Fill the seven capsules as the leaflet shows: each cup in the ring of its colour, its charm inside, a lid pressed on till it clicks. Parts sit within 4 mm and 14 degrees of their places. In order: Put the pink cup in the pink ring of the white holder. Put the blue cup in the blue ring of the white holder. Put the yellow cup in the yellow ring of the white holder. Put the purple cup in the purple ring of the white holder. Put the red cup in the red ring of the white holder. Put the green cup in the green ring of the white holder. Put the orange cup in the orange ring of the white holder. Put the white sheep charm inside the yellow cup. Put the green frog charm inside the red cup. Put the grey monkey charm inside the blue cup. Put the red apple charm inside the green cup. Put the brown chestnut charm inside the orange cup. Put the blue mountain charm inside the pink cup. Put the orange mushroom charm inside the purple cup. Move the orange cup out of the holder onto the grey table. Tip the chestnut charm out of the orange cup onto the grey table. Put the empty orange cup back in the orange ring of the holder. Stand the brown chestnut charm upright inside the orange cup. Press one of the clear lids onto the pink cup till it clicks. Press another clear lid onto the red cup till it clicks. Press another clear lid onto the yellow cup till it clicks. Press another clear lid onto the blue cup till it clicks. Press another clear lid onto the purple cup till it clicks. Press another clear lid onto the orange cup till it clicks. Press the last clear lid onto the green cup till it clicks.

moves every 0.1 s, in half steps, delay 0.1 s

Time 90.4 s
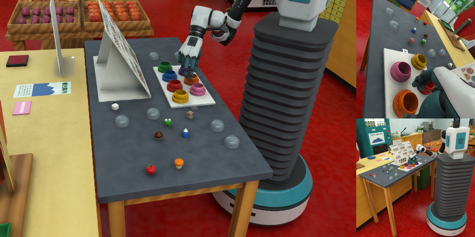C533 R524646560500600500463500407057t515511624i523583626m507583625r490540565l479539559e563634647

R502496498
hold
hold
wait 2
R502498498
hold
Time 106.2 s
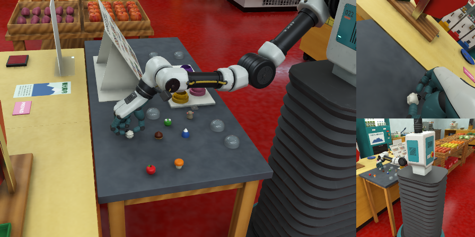C533 R472658467500600500408500460012t517527607i517565608m506544574r490541566l478539560e570613499

Rt500503500i501495500
Rt500501499i500498499
Rt500503498i500497498m500500498r500500498l501501498
Rt501505497i501496497m500500497r500500497
R504486498500504500500i501494497m500500497l501501497
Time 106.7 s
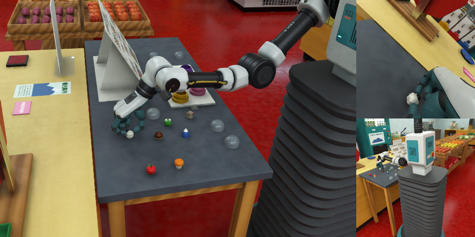C533 R472658467500600500408500460010t517528607i518563608m506544573r490541565l479539558e570613499

R504468498500514500500t500505498m500500497r500500497
R510452508500524500500m500500497r500500497l500500498
R520448524500532500500t500503498i501494498m500500497r500500497l500500498
R533456544502536500500t500502498i501495498m500500497r500500497l500500498
R547468563502538500500r500501498l500501498
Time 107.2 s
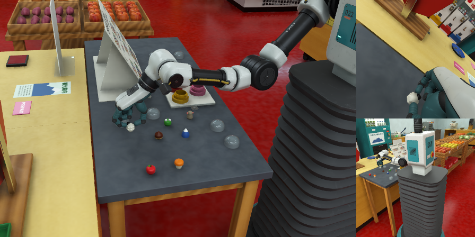C533 R474650470500600500403500477010t518528607i518563609m506544568r490541561l479540555e574616497

R555480573500540500500t500503498
R553486573500540500500i501494497
R551490571502540498500t500504498m500501499r499501499
R551492567502540498500i501493497m500501498r499501498l500500499
R551494567500540498500m500501498l500501498
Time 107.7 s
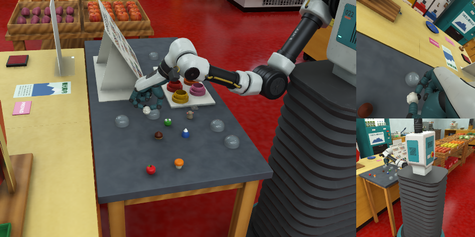C533 R487646488500600500401500512011t518528607i518563608m506544566r490542559l479541553e585626501

R551496571500540500500t500505497m500500498r500501498
R551496573502540500500
R553498573502540498500
R553498573502540498500
R553498573500538498500
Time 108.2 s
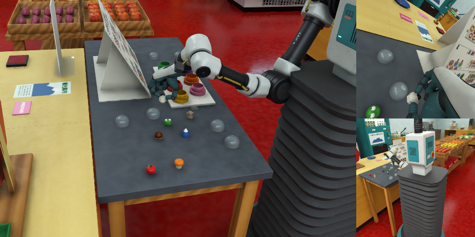C533 R499645506500600500411500546011t518528607i518563609m506545563r490543557l478542551e593632508

R551498571500538500500
R549496567502538500500
R543496559502532498500
R533496542502524498500
R520498526500514500500
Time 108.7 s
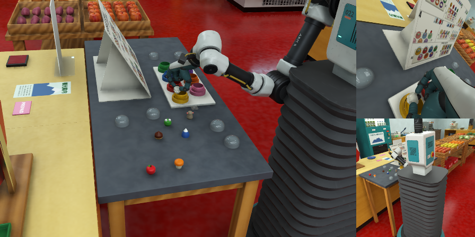C533 R511645523500600500429500571011t518528607i518563609m506545563r490543557l478542551e598636517

R510498510500506500500t499503498i501494498
Rt499502498i501495498m500500502r500499501l500499501
Rm500500503r500499502l501499502
Rr500499503
R502498498m500499502l501499502
